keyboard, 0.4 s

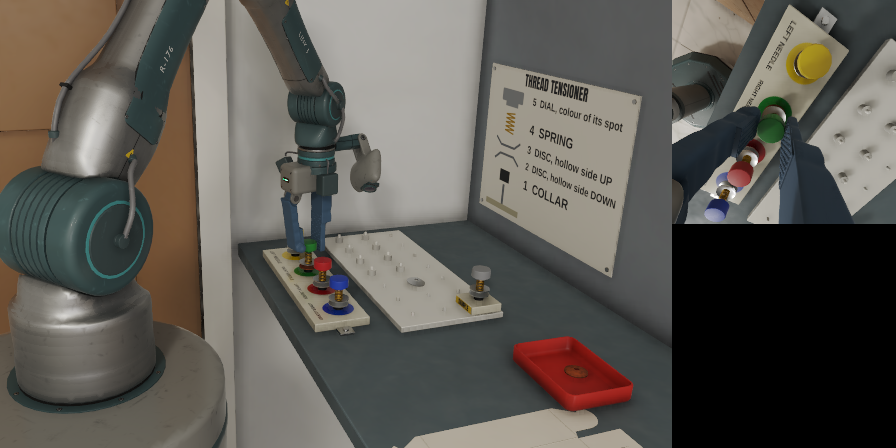R -25 452 1178, 1 100 0, 82 0 58, 28. Base. Camera 517, 1 33 94, 100 -2 0

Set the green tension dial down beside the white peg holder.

> a10 r1 w5 q46 x28
